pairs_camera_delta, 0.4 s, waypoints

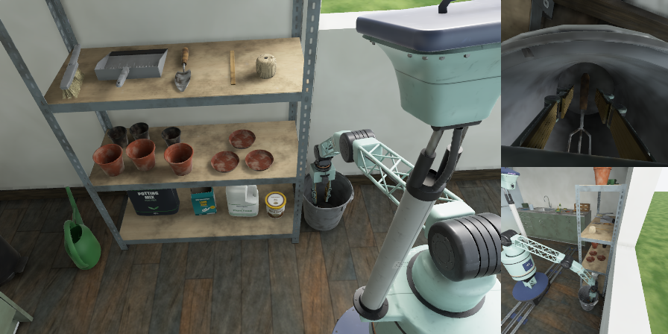R 402 178 2148, 7 76 65, 98 -16 9, 54. Camera 1841, -5 -68 -73

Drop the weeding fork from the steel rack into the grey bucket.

position x=-1 y=-23 z=-26 rotation rx=-0.1 ry=+0.0 rz=+0.0 grip=+4
